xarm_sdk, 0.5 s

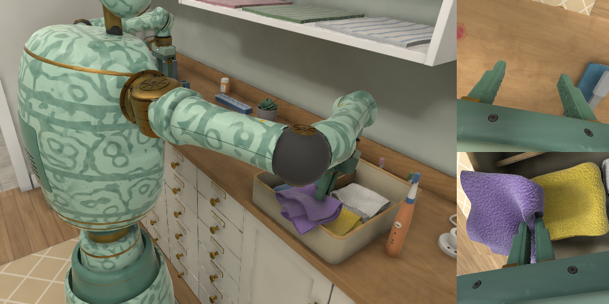R 387 -443 108, -26 1 -97, 97 -2 -26, 7. L 401 387 167, 0 -1 -100, 1 100 -1, 70. Base. Camera -200 -855 600, 52 70 -49, 81 -58 3
right.set_servo_cartesian([387.3, -443.2, 108.1, -165.1, -0.1, 88.8])
right.set_gripper_position(58)
left.set_servo_cartesian([400.8, 386.9, 166.7, -179.7, -0.1, 179.6])
left.set_gripper_position(542)
base.move(0.0, 0.0, 0.0)

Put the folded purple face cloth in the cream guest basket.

right.set_servo_cartesian([393.4, -445.1, 104.1, -165.1, -0.1, 89.8])
right.set_gripper_position(33)
left.set_servo_cartesian([400.9, 386.9, 166.6, -179.7, -0.1, 179.6])
